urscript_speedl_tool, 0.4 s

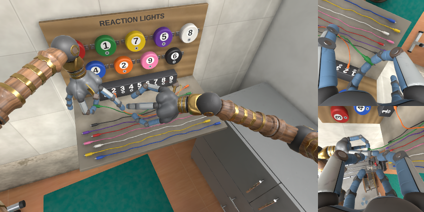R -68 584 488, -91 34 23, 6 66 -75, 55, tips 0 -37 179, 37 0 179, 0 37 179, -37 0 179. L -244 642 523, 13 99 -2, -9 -1 -100, 7, tips 0 13 162, 116 0 177, 0 -13 162, -115 0 177. Base. Camera 821, 3 77 64, 100 -4 0

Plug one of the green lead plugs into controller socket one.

speedl(in_tool([0.000, 0.000, 0.000, 0.00, 0.00, 0.00]), a=5) # right
rq_move(183) # right
set_thumb([0.000, 0.000, 0.000]) # right
set_index([0.000, 0.000, 0.000]) # right
set_middle([0.000, 0.000, 0.000]) # right
set_ring([0.000, 0.000, 0.000]) # right
speedl(in_tool([0.060, -0.007, 0.058, -0.02, 0.11, 0.33]), a=5) # left
rq_move(255) # left
set_thumb([0.000, 0.000, 0.000]) # left
set_index([0.000, 0.000, 0.000]) # left
set_middle([0.000, 0.000, 0.000]) # left
set_ring([0.000, 0.000, 0.000]) # left
set_base([0.000, 0.000, 0.000])
